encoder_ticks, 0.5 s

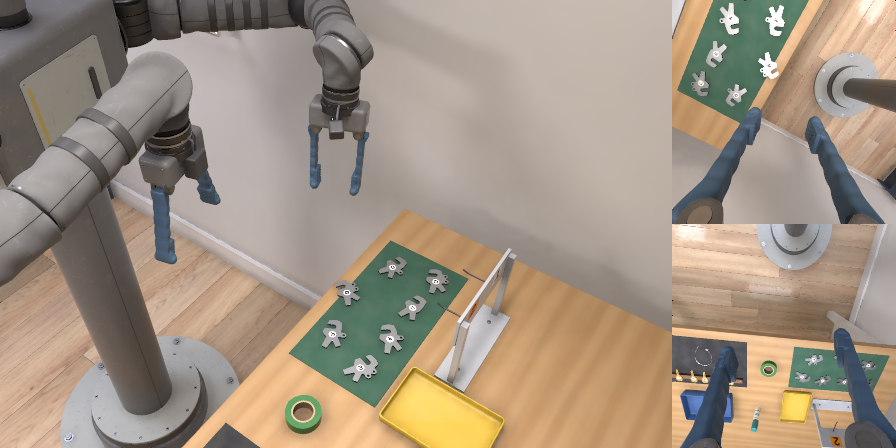R joints 100 37 -79 121 -118 125 -142, 399 -115 292, 0 0 -100, -7 100 0, 124. L joints 87 40 -77 100 -125 115 -58, 534 151 222, 2 -14 -99, -99 -17 1, 59. Camera 879 -654 965, -28 66 -70, 92 40 1
3187,2470,1147,3420,706,3467,433,124,3037,2503,1171,3191,623,3354,1393,59

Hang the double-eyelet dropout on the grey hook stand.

3186,2471,1147,3420,706,3467,432,124,2889,2440,1231,3180,427,3294,1949,59
